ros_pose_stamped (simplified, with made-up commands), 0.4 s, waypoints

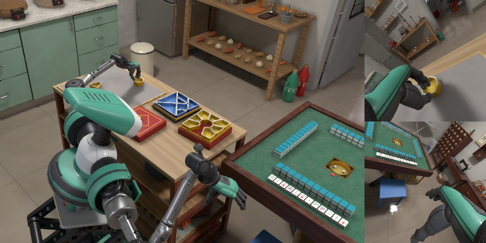R 393 -458 259, 1 1 -100, 94 -33 0, 96, tips 15 -12 123, 21 106 124, 4 106 125, -13 107 122, -28 104 102. L 511 754 68, 15 9 -98, -84 -51 -18, 14, tips 15 -32 124, 23 -62 126, 7 -61 125, -10 -40 66, -21 -39 59. Base. Camera -144 -1143 1194, 38 72 -58, 90 -43 6
right_pose: {position: {x: 0.3932, y: -0.4577, z: 0.2591}, orientation: {x: -0.815, y: -0.580, z: -0.006, w: 0.002}}
right_gripper: {position: 0.0960}
right_thumb: {thumb_x: 0.0150, thumb_y: -0.0121, thumb_z: 0.1231}
right_index: {index_x: 0.0211, index_y: 0.1057, index_z: 0.1242}
right_middle: {middle_x: 0.0040, middle_y: 0.1063, middle_z: 0.1253}
right_ring: {ring_x: -0.0125, ring_y: 0.1067, ring_z: 0.1216}
right_little: {little_x: -0.0281, little_y: 0.1044, little_z: 0.1022}
left_pose: {position: {x: 0.5109, y: 0.7536, z: 0.0685}, orientation: {x: -0.869, y: 0.487, z: -0.044, w: 0.078}}
left_gripper: {position: 0.0141}
left_thumb: {thumb_x: 0.0149, thumb_y: -0.0323, thumb_z: 0.1237}
left_index: {index_x: 0.0233, index_y: -0.0618, index_z: 0.1260}
left_middle: {middle_x: 0.0067, middle_y: -0.0609, middle_z: 0.1251}
left_ring: {ring_x: -0.0102, ring_y: -0.0401, ring_z: 0.0660}
left_little: {little_x: -0.0214, little_y: -0.0386, little_z: 0.0594}
base: {forward: 0.0000, left: 0.0000, turn_left: 0.000}

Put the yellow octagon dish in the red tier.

right_pose: {position: {x: 0.3933, y: -0.4579, z: 0.2590}, orientation: {x: -0.815, y: -0.579, z: -0.006, w: 0.002}}
right_thumb: {thumb_x: 0.0149, thumb_y: -0.0120, thumb_z: 0.1231}
left_pose: {position: {x: 0.5110, y: 0.7545, z: 0.0427}, orientation: {x: -0.869, y: 0.487, z: -0.047, w: 0.075}}
left_gripper: {position: 0.0149}
left_thumb: {thumb_x: 0.0148, thumb_y: -0.0321, thumb_z: 0.1237}
left_index: {index_x: 0.0233, index_y: -0.0593, index_z: 0.1255}
left_middle: {middle_x: 0.0067, middle_y: -0.0595, middle_z: 0.1251}
left_ring: {ring_x: -0.0102, ring_y: -0.0401, ring_z: 0.0659}
left_little: {little_x: -0.0208, little_y: -0.0386, little_z: 0.0586}
base: {forward: 0.0000, left: -0.0002, turn_left: 0.000}
